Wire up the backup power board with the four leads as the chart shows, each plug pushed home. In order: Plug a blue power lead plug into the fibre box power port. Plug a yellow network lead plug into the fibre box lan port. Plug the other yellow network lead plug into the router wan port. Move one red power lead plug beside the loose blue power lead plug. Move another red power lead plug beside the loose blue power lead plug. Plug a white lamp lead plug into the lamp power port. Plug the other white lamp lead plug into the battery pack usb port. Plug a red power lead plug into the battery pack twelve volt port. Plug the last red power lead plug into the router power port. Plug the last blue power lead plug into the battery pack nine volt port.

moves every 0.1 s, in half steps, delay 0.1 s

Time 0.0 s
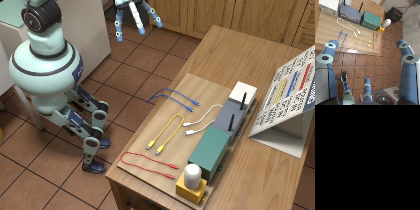C549 R479647454530579446424486437142t500418647i571541647m429541647e384582526

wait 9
R500500500500498503500t500501500i499500500m501500500
R500500503497484510500t500512500i490494500m510494500
R502502506495470519500
R503502508494454528500t500510499i491495499m509495499
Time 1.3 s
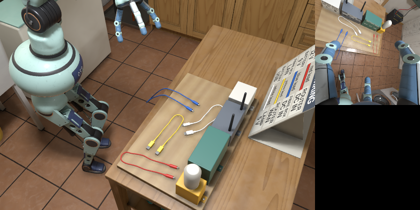C549 R479647454530580448430481431133t500426647i564537647m436537647e384582526

R505502509492444535500t500507499i491495499m509495499
R503502510491438533500t500506500i490495500m510495500
R503502510491436533500t500505500i490494500m510494500
R503502510491436530500t500506500i489494500m511494500
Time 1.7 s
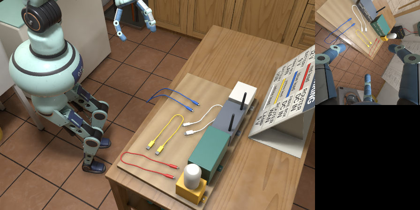C549 R480648457531585456478461410106t500436647i551530647m449530647e385582526

R504502512490434529500t500507500i490494500m510494500
R503502510488432527500t500508500i490494499m510494499
R503502510489432524500t500509500i490494495m510494495
R503502510487432523500t500509500i490494491m510494491
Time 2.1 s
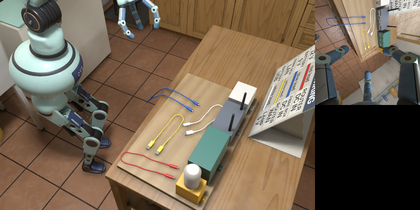C549 R480649459532587464525455414083t500444646i540523646m460523646e386582525

R503502510488432520500t500509500i488493488m512493488
R503502510487430518500t500511495i489494491m511494491
R503502510485432517500t500512492i490494495m510494495
R503502510486432514500t500512489i492495498m508495498
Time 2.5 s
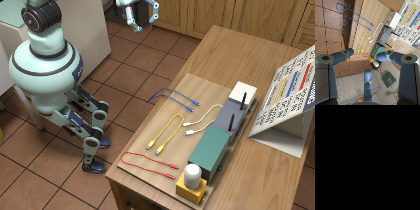C549 R481649462536589472570455444052t500458644i526515634m474515634e386582525

R503502510484430512500t500513490
R503502510483430511500t500509494i496498500m504498500
R503502510482430507500t500507498
R503504510481428505500t500505500
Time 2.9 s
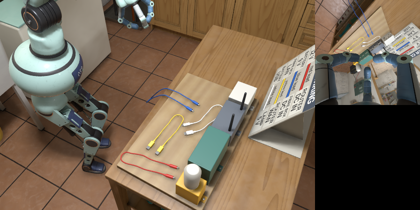C549 R482650464540590481591458492032t500472633i519511633m481511633e386582525

R502504509480430503500t500504500
R503504510478432502500t500504500
R503502510474432500500t500504498i497498498m503498498
R502502512473430498500t500500499i499500500m500499500
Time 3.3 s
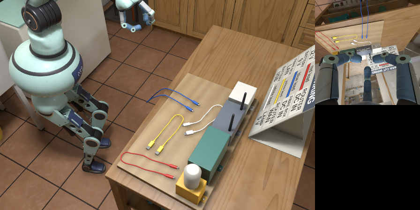C549 R483650466546588489582464545027t500478633i518511633m482511633e386582525

R502502512475434497500t500501499i497498498m503498498
R501502507482450497500t500501501i501500501m499501501
R501502504488466497500t500501501
R501502502493484498500
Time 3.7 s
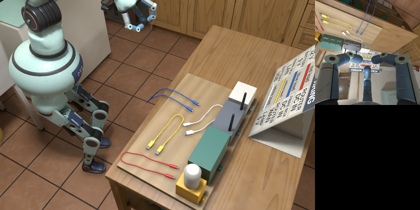C549 R483651469551586495554473580023t500479632i517509632m483510632e385582526

hold
hold
B501500499
B507502492
B518505479
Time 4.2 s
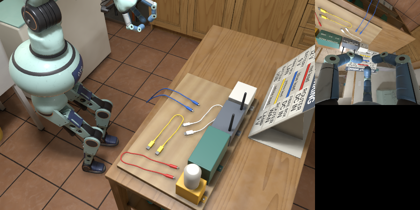C549 R483651469552586496550474582025t500479633i517510633m482510633e385582526

B531508464
B543510451
B553512441
B558513435
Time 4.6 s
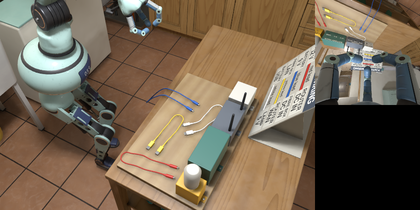C549 R491651459551585489560474576025t500479633i517510633m482510633e403582527

B562513431
B560512432
B556512437
B549511443
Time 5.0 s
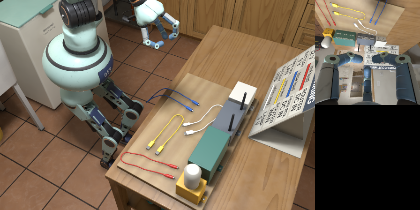C549 R502651439547586479574474562025t500479633i517510633m482510633e430582524

B540509454
B528506467
B515503483
hold
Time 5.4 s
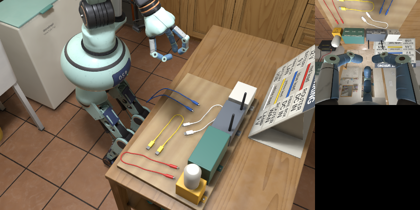C549 R507651426544586474581474552025t500479633i517510633m482510633e442582521

hold
hold
R503500500
hold
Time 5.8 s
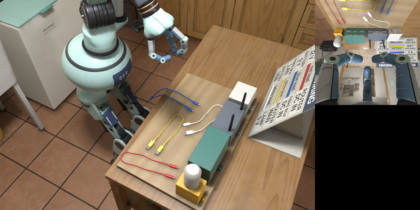C549 R505651426545586474581474552025t500479633i517510633m482510633e442582521

hold
hold
hold
R500508500e500508500
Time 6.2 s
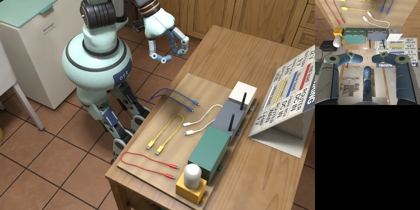C549 R506651426544586474581474552025t500479633i517510633m482510633e442582521

R500522500e500522500
R498536501e501538502
R497542502500500500500e501546502
R498550501e502548499
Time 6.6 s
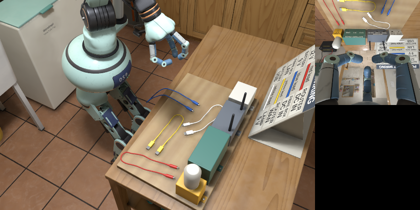C549 R506657426544586474581474552025t500479633i517510633m482510633e442589521

R502550499e502546499
R502546499e502544499
R502540499e501542502
R500540500e501540502
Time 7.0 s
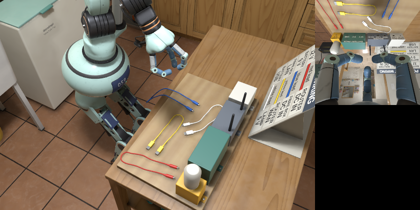C549 R506667426544586474581474552025t500479633i517510633m482510633e443598521

R500540500e503540500
R502538499e503538500
R502540499e503540500
R500540500e503540500
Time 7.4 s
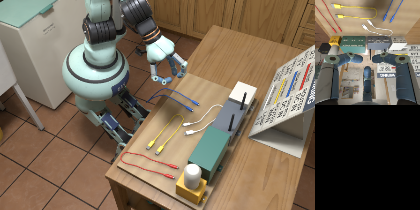C549 R506675426544586474581474552025t500479633i517510633m482510633e443605521

R500540500e504540502
R500540500e504540502
R500536500e502540503
R500528500e504540505
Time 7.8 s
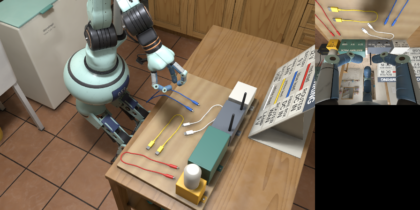C549 R506684426544586474581474552025t500479633i517510633m482510633e444613521

Re501526504
hold
R500500500
hold
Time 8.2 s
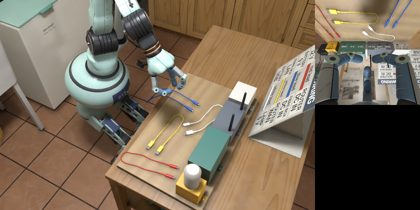C549 R506687426544586473581474552025t500479633i517510633m482510633e444619522

hold
R502504503
R515514519502504499500
R527524534506512498500
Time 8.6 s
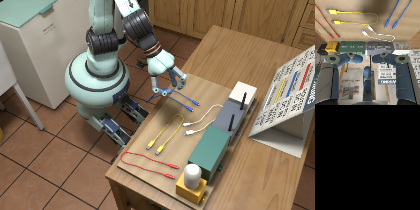C549 R506687426544586474581474552025t500479633i517510633m482510633e444619522

R529526536516532498500
R524524527526552497500
R520524522529562495500
R520526522528566493500
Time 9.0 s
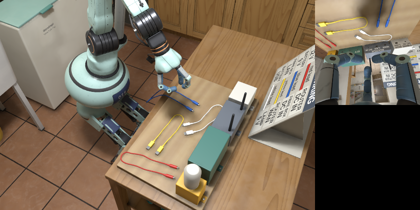C549 R512693434539588474592467523025t500479633i517510633m482511633e443619522

R519528523525568493500
R519528521523568494500
R519530521521568491500
R519532521520570489500
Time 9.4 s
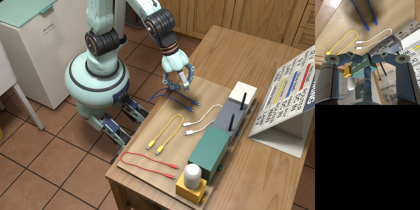C549 R515698438531591473590462476025t500479633i518510633m482511633e444619521

R517532522518570488500
R517532522516572485500
R517534522515570483500
R517536522513568482500
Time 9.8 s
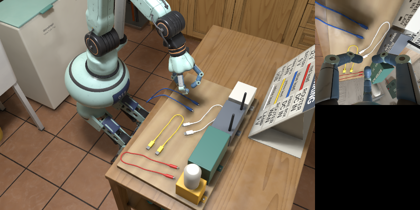C549 R519705442525592470560461430025t500479633i518510633m482511633e445619519

R516536520512568480500
R516536520513568477500
R515538519513568477500
R514540517513566474500
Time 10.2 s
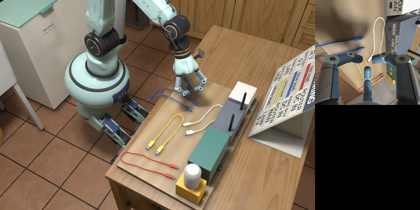C549 R523713447522592467512464407025t500479633i518510633m482511633e447620517

R512542516513566472500
R511542514513562472500
R510544513509538483500
R506544508505514493500
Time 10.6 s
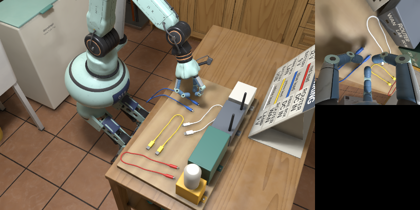C549 R526722450524591465461476411025t500479633i518510633m482511633e450621515

R502528503
hold
hold
R500500500
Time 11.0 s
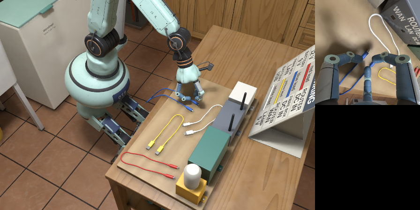C549 R527728451524591465455479413025t500479633i518510633m482511633e453622514

Ri495498501
hold
Ri492495495
Ri492495494
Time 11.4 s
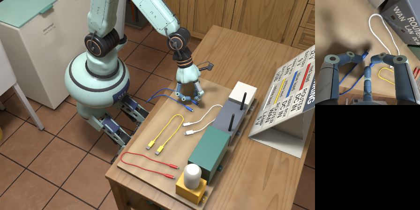C549 R527728451524591465455479413022t500479633i514508634m482511633e453622514

Ri492495494
Ri493496494
Ri493496493
Ri493496493
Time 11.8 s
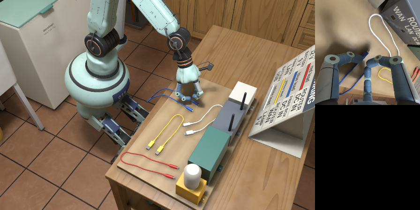C549 R527728451524591465455479413014t500479633i503502624m482511633e453622514

Ri494496493
Ri494497493
Ri494497492
Ri495497492
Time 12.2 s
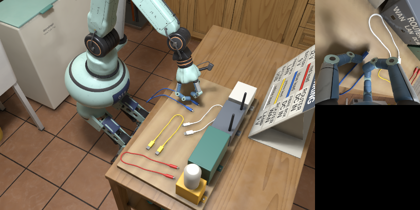C549 R527728451524591465455479413015t500479633i496498616m482511633e453622514

Ri495497492
Ri495497492
R500504503i496498493
R500508503500502500500i496498494
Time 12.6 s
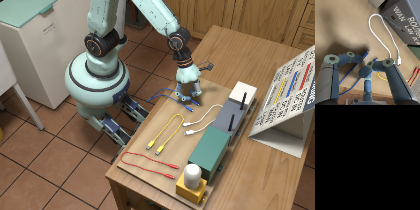C549 R527729451524591465455479413019t500479633i491494607m482511633e453622514

R500508503i496498494
R500508503500504500500i496498495
R498508504i496498495
R498510504500502500500i496498495
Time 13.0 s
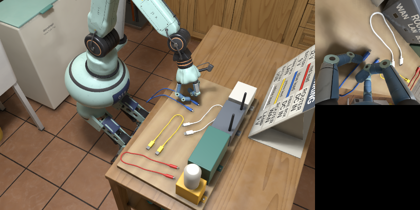C549 R527730452524591465453479414022t500479633i486492601m482511633e453622513

R498510501i497498495
R500510500
R500508500
R500508500
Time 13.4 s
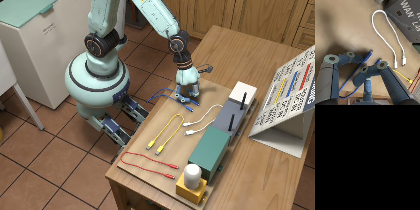C549 R526732452523591465452479415025t500479633i483490595m482511633e454622513

R500506500
R500504500
R500504500
R500504500
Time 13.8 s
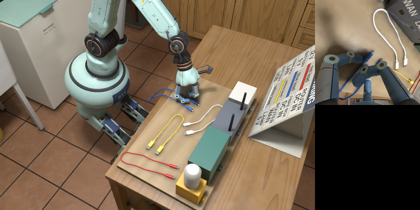C549 R526734452523591465452479415025t500479633i482490595m482511633e455622512

R502504499
hold
R500502500
R500504500
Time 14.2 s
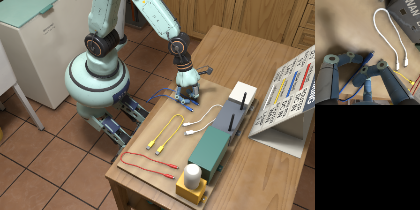C549 R526734452523591465452479415025t500479633i482490595m482511633e456623512

R500504500
R500504500
hold
R500504500
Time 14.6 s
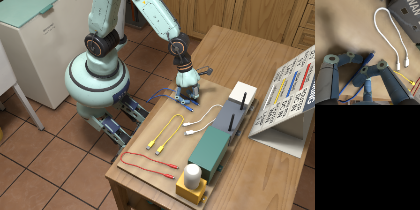C549 R526735452523591465452479415025t500479633i482490595m482511633e456623512

R500500500
hold
hold
hold
hold
